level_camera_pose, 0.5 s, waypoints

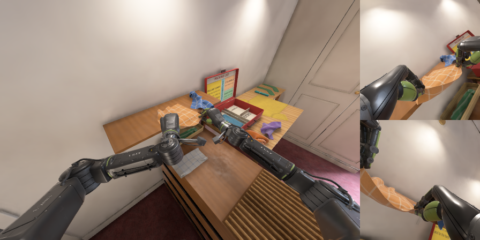R 118 401 542, -49 55 68, -25 -83 50, 0, tips 14 40 125, 22 47 125, 4 48 125, -12 47 121, -27 49 110. L -25 371 437, 0 74 68, 11 67 -73, 0, tips 13 -42 124, 19 -51 126, 5 -50 126, -13 -47 122, -27 -49 109. Base. Head -3 38. Camera 1450, 0 62 79, 100 0 0
R530600386451555568475417550000t500500500i500500500m500500500r500500500l500500500 L494593359500574568511567427000t500500500i500500500m500500500r500500500l500500500 B500500500 E500500

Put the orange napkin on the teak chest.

R532592387464569564478428565000t504527489i497488494m501494496 Lt504479491i500514495m500506497
